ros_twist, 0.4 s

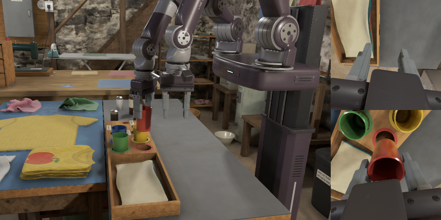R 461 64 172, 0 0 -100, -68 -73 0, 58. L 390 242 220, 0 0 -100, -99 13 0, 49. Base. Camera 606 1093 486, -20 -94 -28, -98 20 3

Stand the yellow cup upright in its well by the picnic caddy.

right_twist: {linear: {x: 0.000, y: 0.011, z: -0.043}, angular: {x: 0.00, y: -0.01, z: -0.05}}
right_gripper: {position: 0.055}
left_twist: {linear: {x: -0.016, y: 0.042, z: 0.001}, angular: {x: 0.00, y: -0.01, z: 0.17}}
left_gripper: {position: 0.049}
cmd_vel: {linear: {x: 0.000, y: 0.000}, angular: {z: 0.000}}
